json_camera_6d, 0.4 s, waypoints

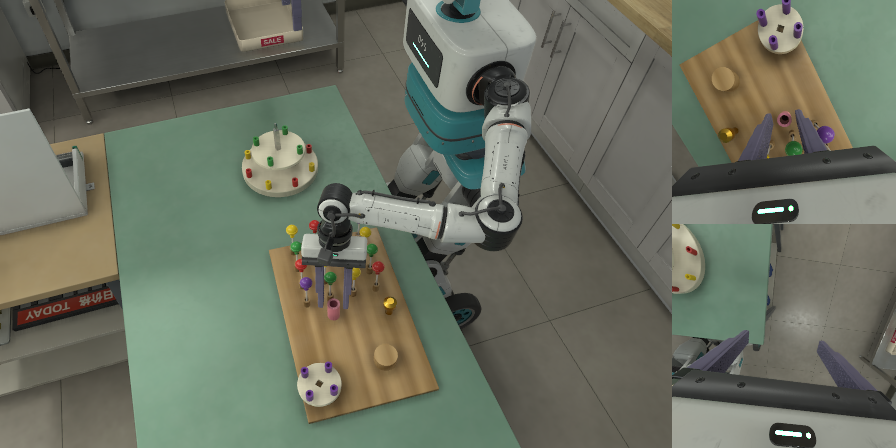R -129 -613 1642, 0 62 79, -29 -75 59, 128. L -5 167 1228, -2 80 60, -100 -5 4, 42. Base. Camera 1148, 0 -62 -79
{"right": {"position": [-0.129, -0.613, 1.642], "rotation": [-0.958, 0.228, -0.176, -0.288, -0.754, 0.590], "gripper": 0.128}, "left": {"position": [-0.005, 0.167, 1.228], "rotation": [-0.066, 0.600, -0.797, -0.998, -0.053, 0.042], "gripper": 0.042}, "base": [0.000, 0.000, 0.000]}

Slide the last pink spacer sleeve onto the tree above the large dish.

{"right": {"position": [-0.129, -0.614, 1.642], "rotation": [-0.958, 0.228, -0.176, -0.288, -0.754, 0.590], "gripper": 0.128}, "left": {"position": [-0.005, 0.183, 1.250], "rotation": [-0.075, 0.602, -0.795, -0.997, -0.061, 0.048], "gripper": 0.042}, "base": [0.000, 0.000, 0.000]}
